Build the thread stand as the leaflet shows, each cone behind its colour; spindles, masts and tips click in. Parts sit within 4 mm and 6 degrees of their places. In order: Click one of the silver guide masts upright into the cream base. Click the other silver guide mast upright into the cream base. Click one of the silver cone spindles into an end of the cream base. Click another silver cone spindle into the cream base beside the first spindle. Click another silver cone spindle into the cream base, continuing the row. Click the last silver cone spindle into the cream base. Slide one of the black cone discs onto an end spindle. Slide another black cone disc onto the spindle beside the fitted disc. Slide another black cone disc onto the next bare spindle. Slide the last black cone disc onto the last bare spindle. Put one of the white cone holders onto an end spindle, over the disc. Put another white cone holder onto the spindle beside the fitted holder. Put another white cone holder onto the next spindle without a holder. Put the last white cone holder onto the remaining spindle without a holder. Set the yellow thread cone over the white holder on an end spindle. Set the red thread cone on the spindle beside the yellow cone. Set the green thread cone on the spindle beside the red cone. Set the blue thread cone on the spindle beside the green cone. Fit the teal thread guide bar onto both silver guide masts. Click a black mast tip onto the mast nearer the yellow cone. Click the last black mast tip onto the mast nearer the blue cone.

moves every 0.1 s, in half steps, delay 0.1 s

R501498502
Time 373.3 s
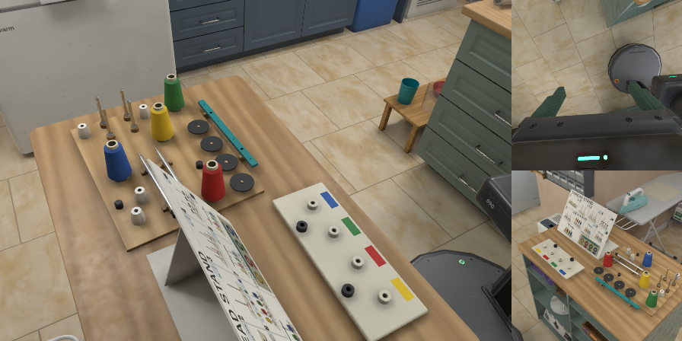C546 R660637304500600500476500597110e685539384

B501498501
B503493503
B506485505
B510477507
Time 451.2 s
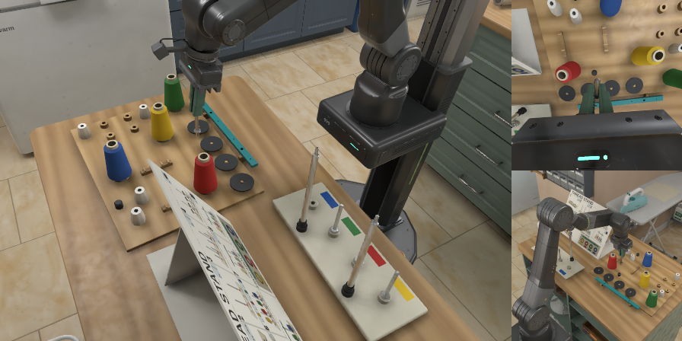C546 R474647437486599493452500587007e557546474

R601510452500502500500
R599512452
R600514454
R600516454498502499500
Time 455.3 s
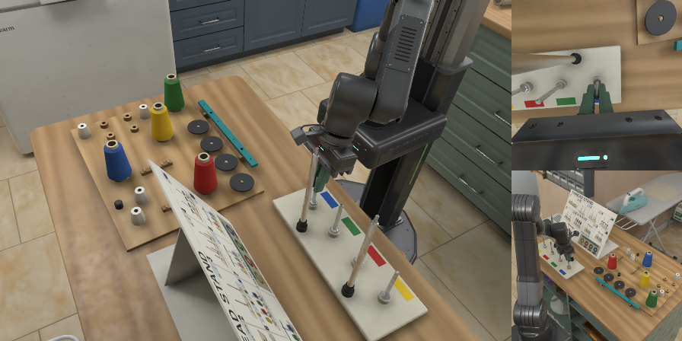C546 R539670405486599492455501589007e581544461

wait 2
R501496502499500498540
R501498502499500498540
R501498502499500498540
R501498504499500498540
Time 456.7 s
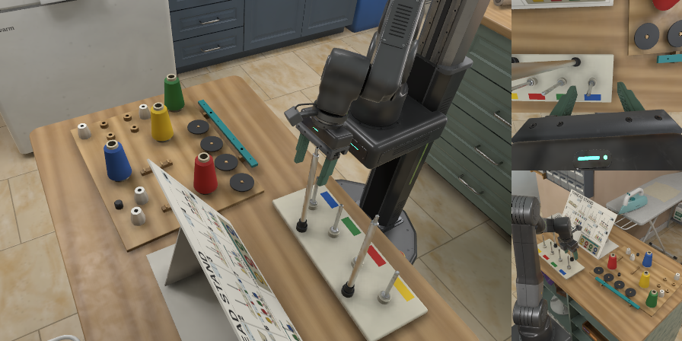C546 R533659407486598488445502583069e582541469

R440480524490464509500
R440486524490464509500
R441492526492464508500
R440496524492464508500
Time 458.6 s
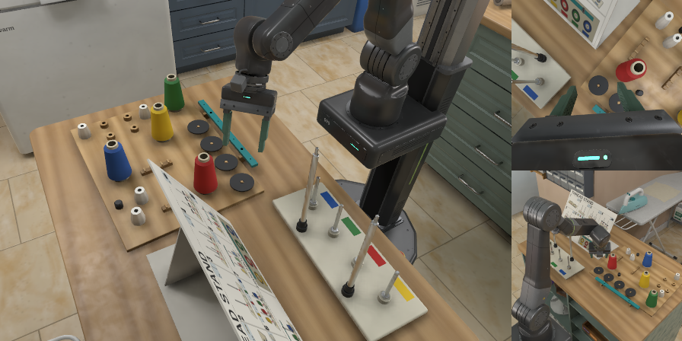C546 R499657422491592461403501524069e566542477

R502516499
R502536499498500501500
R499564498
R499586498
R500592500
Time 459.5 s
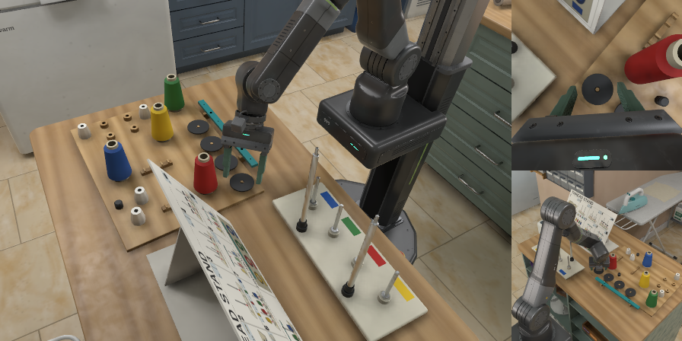C546 R498683421490591460403500524069e551551465

hold
hold
R501498502
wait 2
R502498501500500500480
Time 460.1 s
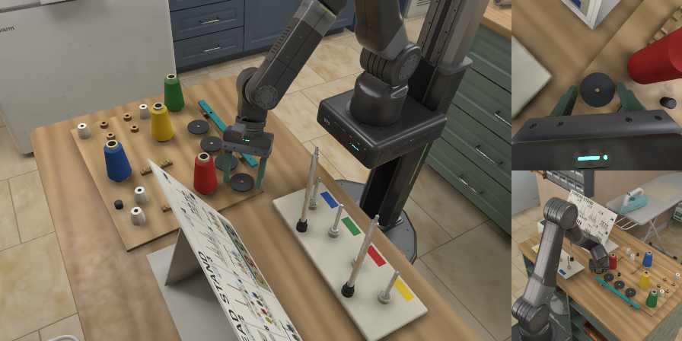C546 R498686421490591460403500524069e549552463

hold
hold
hold
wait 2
R501490502
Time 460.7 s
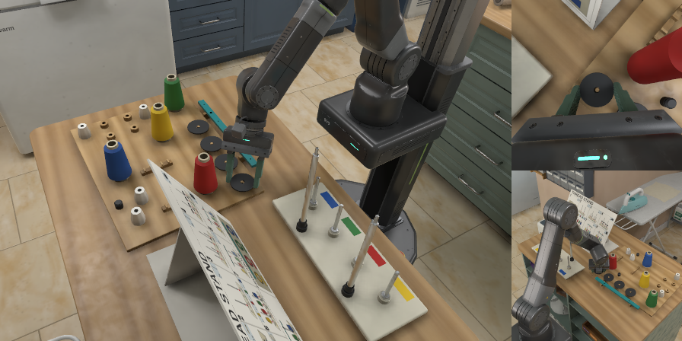C546 R499686421490591460403500524056e549552463

R502474501
R512450497
R528424490500504500500
R549416483500508500500
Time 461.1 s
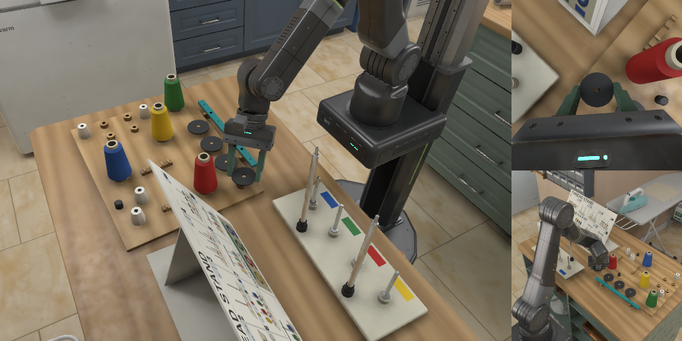C546 R500678420490591460403500525056e554550466

R567422473500510500500
R580436466500514500500
R587446462500516500500
R590456459499516498500
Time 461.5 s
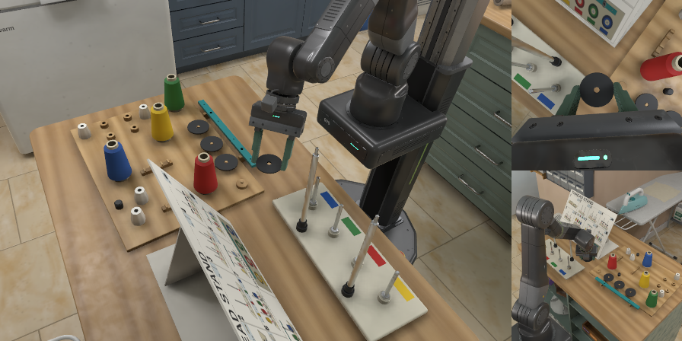C546 R515662414486591461406500534056e572541474

R592462456498516499500
R593468454498516501500
R595472453500518500500
R595476452499518498500
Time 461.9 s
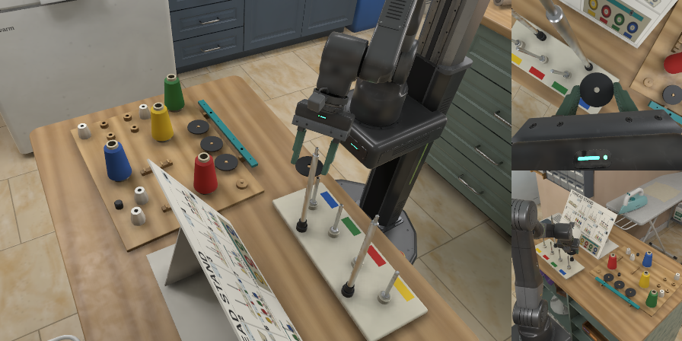C546 R536654404481591463411499545056e585538480

R592480448498518499500
R591484446498520499500
R590488442499520498500
R589492439499520498500
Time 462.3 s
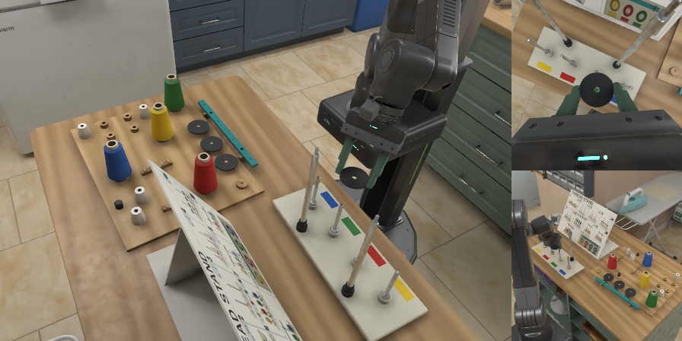C546 R556650392476591466418499557056e592538479

R586496433499520498500
R578500429498520499500
R570506423498522499500
R551512414499522498500
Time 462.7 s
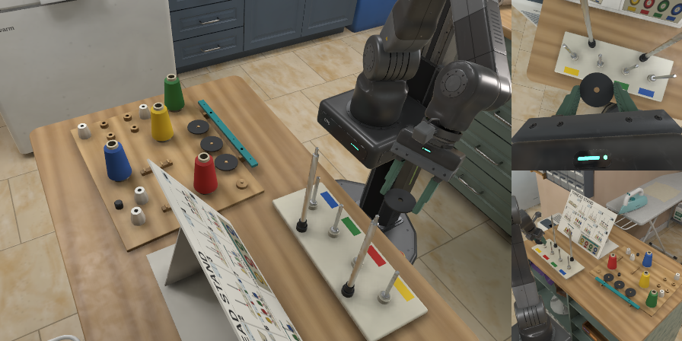C546 R574650376471591470428500569056e597540469

R526520404499520498500
R491528407499516498500
R455532419498510501500
R440526440498506501500
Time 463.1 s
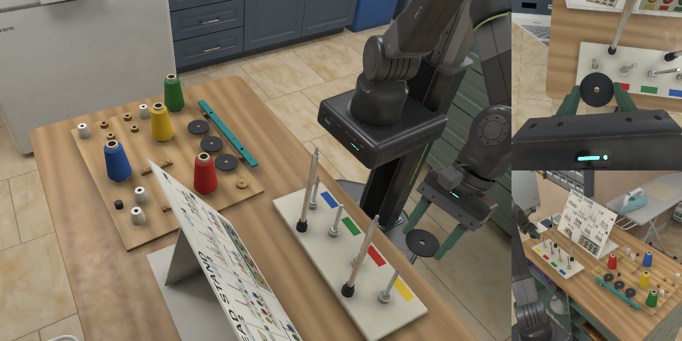C546 R577655356468591475438500579056e601549449

R448518462
R469508484
R487502497
hold
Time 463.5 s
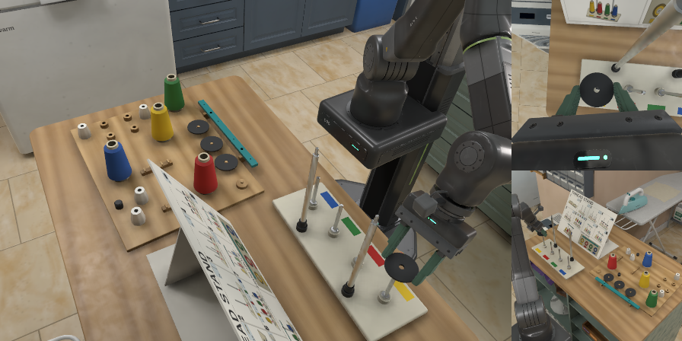C546 R568659348467591475440501580056e598554439

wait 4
R499496502
hold
hold
hold
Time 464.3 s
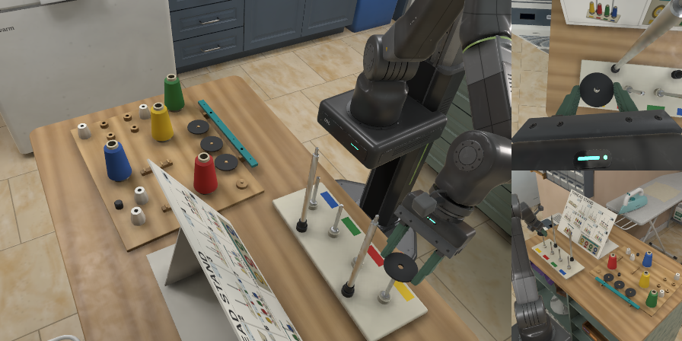C546 R568659348467591475440501580056e598554439

R499510502
R499520502502500499500
R498520501
R500520500
R501532502
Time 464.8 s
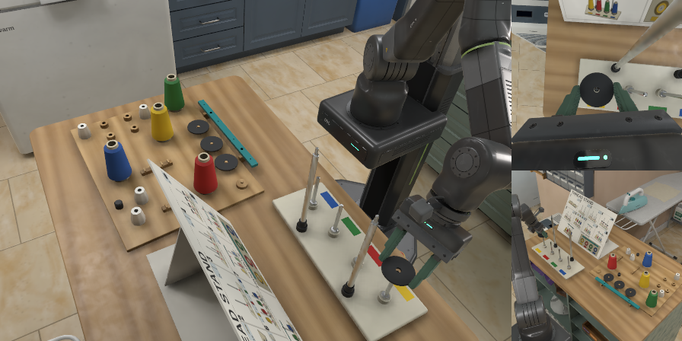C546 R568662348468591475440500580056e598556437

R499546504
R499554502
R501558502
R501552502
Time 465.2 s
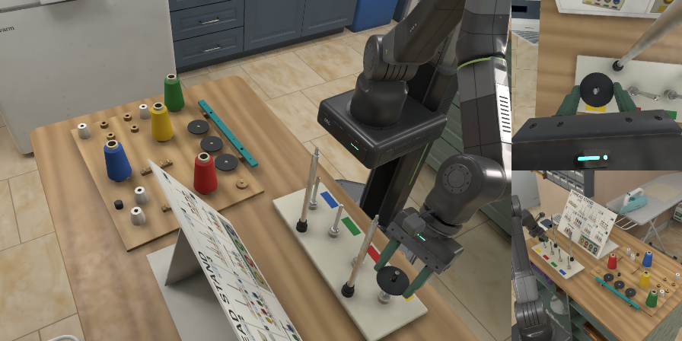C546 R568672348467591476440500580056e598559432

R501542504
R499528502
R501516502
R501506502
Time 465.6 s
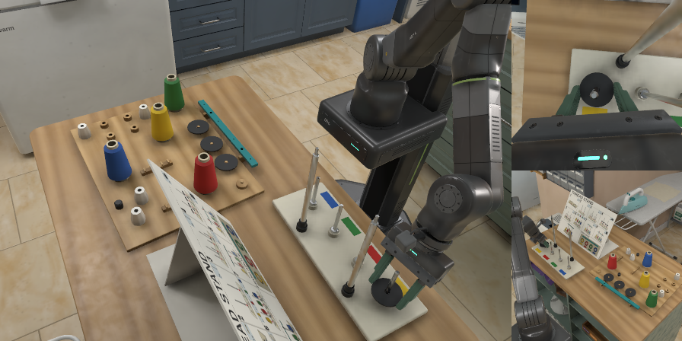C546 R568681348467591476440500580056e598564427

hold
hold
R499498502500500500512
hold
hold
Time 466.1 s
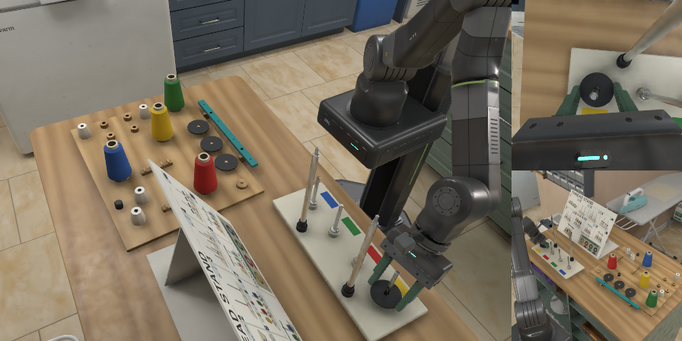C546 R568682348467591475440500580056e598564427

R501498502
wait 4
R501496502
hold
R501490504
